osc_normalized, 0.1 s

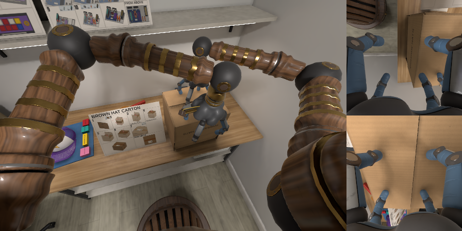R 656 -240 328, 1 1 -100, -79 62 0, 141, tips 0 -79 179, 80 -1 179, 0 81 179, -81 1 178. L 428 -206 374, 14 2 -99, 61 79 10, 130, tips 0 75 179, 75 0 179, 0 -75 179, -75 0 179. Base. Camera 111 -17 874, 61 -11 -78, -18 -98 0

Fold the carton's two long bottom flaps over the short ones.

[0.000, 0.000, 0.000, 0.000, 0.000, 0.000, -0.44, 0.000, 0.000, 0.000, 0.000, 0.000, 0.000, 0.000, 0.000, 0.000, 0.000, 0.000, 0.000, 0.000, 0.000, 0.000, 0.000, 0.000, 0.000, -0.33, 0.000, 0.000, 0.000, 0.000, 0.000, 0.000, 0.000, 0.000, 0.000, 0.000, 0.000, 0.000, 0.000, 0.000, 0.000]
